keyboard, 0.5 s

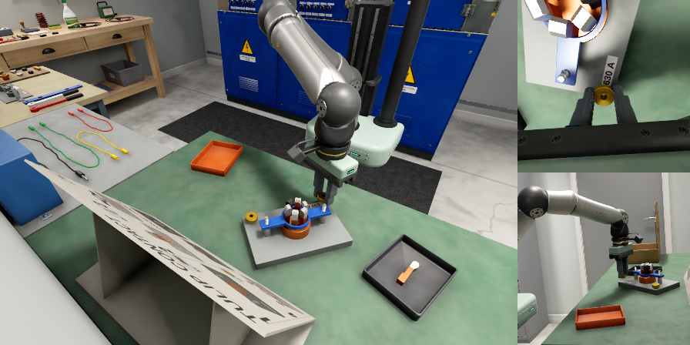R 140 434 463, 0 100 0, -54 0 84, 25. Camera 486, -1 62 79, 100 2 0

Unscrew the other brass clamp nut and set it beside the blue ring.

> f11 x25
